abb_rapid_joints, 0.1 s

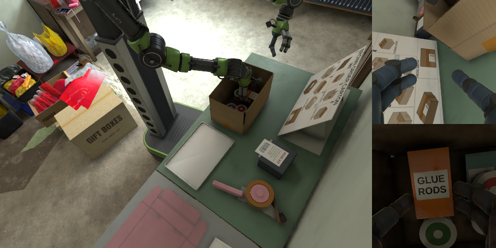R joints -30 13 56 37 -37 101, 520 53 70, 25 -5 -97, -18 -98 0, 49, tips 0 -34 145, 12 33 147, -12 33 146. L joints 22 29 43 25 -97 -78, 588 240 205, 25 -87 -43, -61 20 -76, 44, tips 0 31 145, 12 -29 146, -12 -30 146. Torso joints 821. Base. Camera 698 -684 1007, -36 41 -84, 88 44 -16
T_ROB_R: MoveAbsJ [-30.1,12.8,56.0,36.7,-37.2,101.3], vmax, fine, tool0;
T_ROB_R: g_MoveTo 49.3;
T_ROB_R: Set_thumb [0.0,-33.7,145.1];
T_ROB_R: Set_index [11.5,32.6,146.6];
T_ROB_R: Set_middle [-11.5,32.9,146.5];
T_ROB_L: MoveAbsJ [21.8,29.4,43.3,25.2,-97.3,-77.7], vmax, fine, tool0;
T_ROB_L: g_MoveTo 43.6;
T_ROB_L: Set_thumb [0.0,31.2,145.3];
T_ROB_L: Set_index [11.5,-29.5,146.5];
T_ROB_L: Set_middle [-11.5,-29.5,146.2];
Set_torso [820.6];
Set_base [0.0,0.0,0.0];

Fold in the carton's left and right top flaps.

T_ROB_R: MoveAbsJ [-30.1,12.8,56.1,36.7,-37.2,101.3], vmax, fine, tool0;
T_ROB_R: g_MoveTo 54.7;
T_ROB_R: Set_thumb [0.0,-35.5,145.1];
T_ROB_R: Set_index [11.5,34.5,146.6];
T_ROB_R: Set_middle [-11.5,34.9,146.5];
T_ROB_L: g_MoveTo 44.1;
T_ROB_L: Set_thumb [0.0,31.6,145.2];
T_ROB_L: Set_index [11.5,-29.9,146.7];
T_ROB_L: Set_middle [-11.5,-29.8,146.3];
